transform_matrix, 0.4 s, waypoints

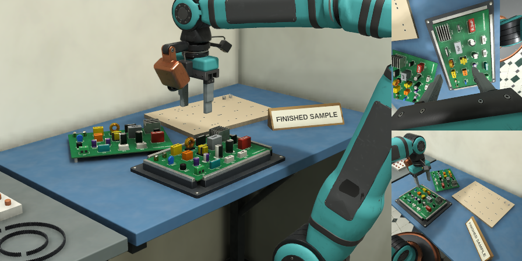R 385 14 148, 0 0 -100, -100 9 0, 70. Base. Camera -585 1161 601, 61 -72 -33, -77 -64 -1
matrix: -0.090 -0.996 0.004 0.385 -0.996 0.090 0.002 0.014 -0.002 -0.004 -1.000 0.148; gripper: 0.070
base: 0.000 0.000 0.000

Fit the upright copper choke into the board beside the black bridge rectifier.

matrix: -0.091 -0.996 0.000 0.375 -0.996 0.091 0.001 0.014 -0.001 0.000 -1.000 0.161
